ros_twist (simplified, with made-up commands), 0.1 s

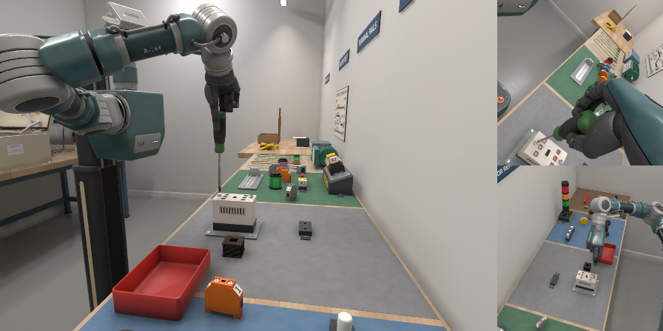R 431 -135 272, -1 9 -100, -28 96 9, 24, tips 14 25 125, 23 63 124, 6 66 125, -10 43 56, -22 42 51. Base. Camera 713 -770 302, -30 94 -19, 95 30 0

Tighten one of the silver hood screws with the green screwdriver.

twist: {linear: {x: 0.009, y: 0.009, z: -0.024}, angular: {x: -0.11, y: 0.05, z: -0.05}}
gripper: {position: 0.009}
thumb: {thumb_x: 0.000, thumb_y: 0.000, thumb_z: 0.000}
index: {index_x: 0.000, index_y: 0.000, index_z: 0.000}
middle: {middle_x: 0.000, middle_y: 0.000, middle_z: 0.000}
ring: {ring_x: 0.000, ring_y: 0.000, ring_z: 0.000}
little: {little_x: 0.000, little_y: 0.000, little_z: 0.000}
cmd_vel: {linear: {x: 0.000, y: 0.000}, angular: {z: 0.00}}
